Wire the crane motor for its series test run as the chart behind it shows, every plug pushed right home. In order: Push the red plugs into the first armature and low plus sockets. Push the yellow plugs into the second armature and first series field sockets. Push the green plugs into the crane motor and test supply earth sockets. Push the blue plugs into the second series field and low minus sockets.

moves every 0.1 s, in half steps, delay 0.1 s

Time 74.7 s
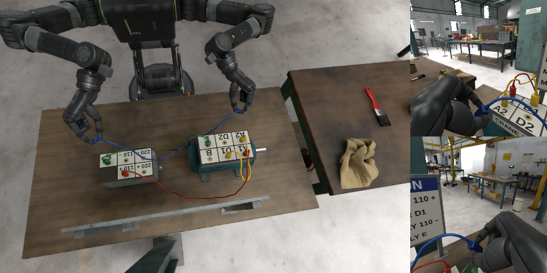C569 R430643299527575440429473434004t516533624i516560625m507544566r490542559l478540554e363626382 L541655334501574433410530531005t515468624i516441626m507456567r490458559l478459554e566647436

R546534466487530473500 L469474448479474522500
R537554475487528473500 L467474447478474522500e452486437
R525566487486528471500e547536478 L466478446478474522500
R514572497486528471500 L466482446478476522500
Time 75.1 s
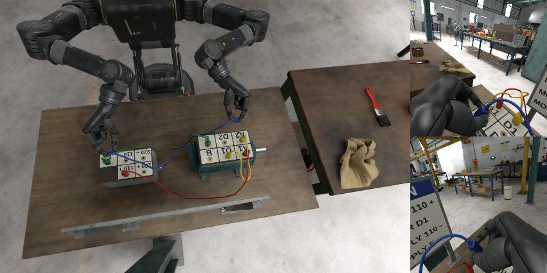C569 R439650292527565429414483451004t516533624i516560625m507544566r490542559l478540554e378630377 L535651323503564423403519512005t515468624i516441626m507456567r490458559l478459554e558645424

R507574505486528471500 L465490444478476522500
R502574508487526473500 L470508450479476522500
R498572510488524477500 L476530461483478520500
R497556508492516484500 L484532477487484513500
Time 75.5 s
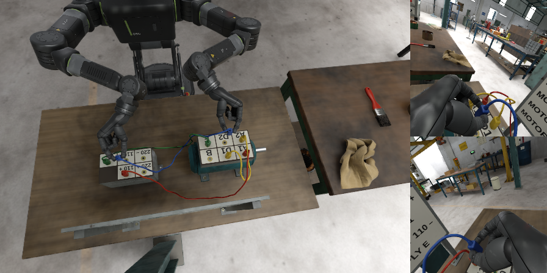C569 R441664292525553419405496468004t516533624i516560625m507544566r490542559l478540554e383638374 L530650312507554416400505495005t515468624i516441626m507456567r490458559l478459554e549645412

R497530508496508491500 L491520491
Rt500505498i501493498 L498504501496498502500
L497496504
hold
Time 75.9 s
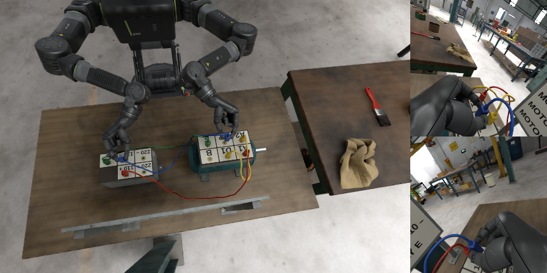C569 R441669293523550416404500473004t515533624i516560625m507544566r490542559l478540554e384642373 L529654310509550414401500490005t515468624i516441626m507456567r490458559l478459554e546648409

hold
L498498501
hold
hold
R495500507497500495500 L499502507
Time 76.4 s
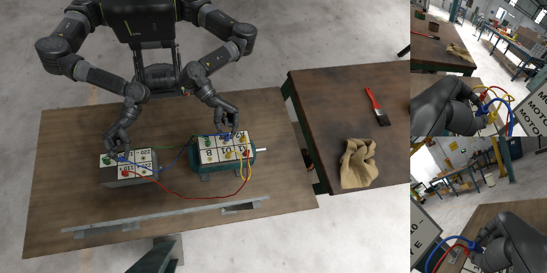C569 R441669293523550417404500473004t515533624i516560625m507544566r490542559l478540554e384642373 L529654310509550414401500490005t515468624i516441626m507456567r490458559l478459554e546648409

R491506513492500488500 L500508509499500503500
R488510517488500486500 L501512506e504504503
R490512516489500488500 L499512503e500500500
R492510511494500492500 L498512501
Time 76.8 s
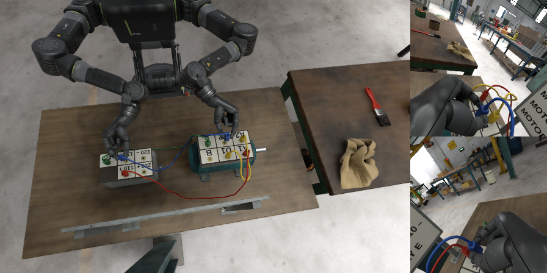C569 R440671295526544414404505473004t515533624i516560625m507544566r490542559l478540554e381643373 L529656310508550414401499490005t515468624i516441626m507456567r490458559l478459554e547649409

R496514506 L497514504
R498512501 L499514503
R498514501 L499514503
R499514503
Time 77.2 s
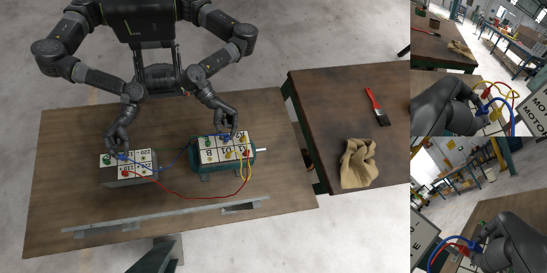C569 R439673296527542414404507473004t515533624i516560625m507544566r490542559l478540554e379645372 L529659311508550414401499490005t515468624i516441626m507456567r490458559l478459554e547649410

R499514503
R498510501 Lt500493498i501508497m500500499l500500499
Lt500491498i501509497m500500498r500499499
Rt500507498i500493498 Lt500490497i501510497m500500497r500499498l500499498
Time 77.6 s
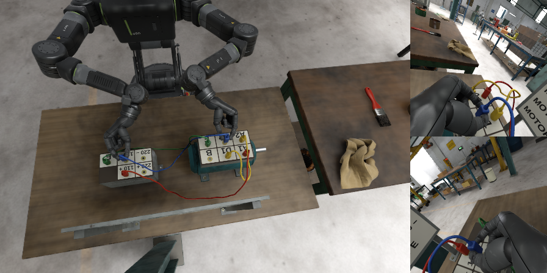C569 R439675296528542413404507473004t515532624i516559625m507544566r490542559l478540554e380646372 L529659311508550414401499490005t516468624i516442625m507455566r490458559l478459553e547650410

Rt501509498i501492498m500501499r500501499l500501499 Lt501488497i502511497
Rt501510497i501491497m500501498r500501498l500501498 Lt501487496i502512496r500499498
R498504501510500502500t502518495i503483494m500501499l500501499 L498504501507500501500t502479492i504520491r500500499
R500506500522500504500t503528489i505473488 L497506499516500501500t503468486i506530484
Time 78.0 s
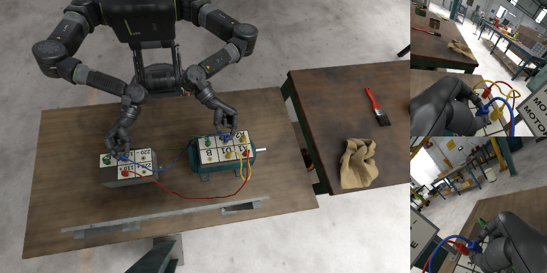C569 R439675296527542414404507473004t516533624i516559625m507545564r490543558l478541552e380646372 L529659311508550414401499490004t516468624i516442626m507455564r490457557l478458552e547650410

R500508500533500508500t503533485i505469484 L499510498526500503500t503467485i505531483
R501512497538500510500m500500499r500500499l500500499 L498512496530500503500i503532483
R501518497541500511500 L498516496535500503500
R500518496540500509500i506469483 L497516495535500503500m500499499r500499499
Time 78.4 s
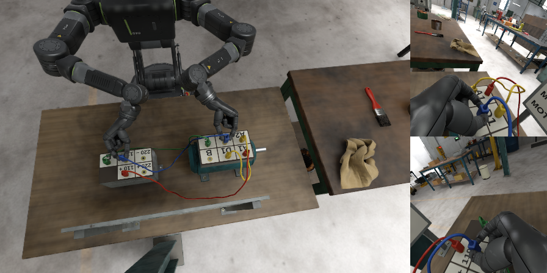C569 R439677296524560424404507475003t516534624i517558625m507545564r490543557l478541552e382645372 L529661311507562422401499490003t517467624i517442625m507456563r490457556l478458551e545649408

R499522498533500508500t503533485 L497522499528500502500
R499536498 L497536499
R500544500 L497544499509500500500e497510495
R502542499
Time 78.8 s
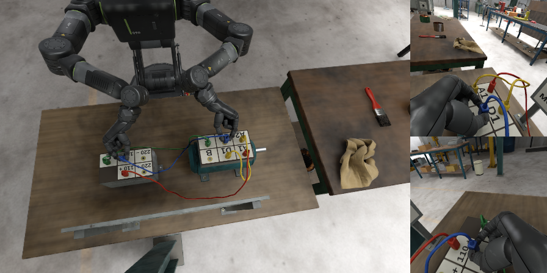C569 R439678296521571433403507476003t519533624i517557624m507545563r490543556l478541551e386644372 L529662311507571430401499489003t519467624i517442625m507455563r490457556l478458551e541647405

hold
hold
hold
R502506499 L499506498
R502494499 L499494498
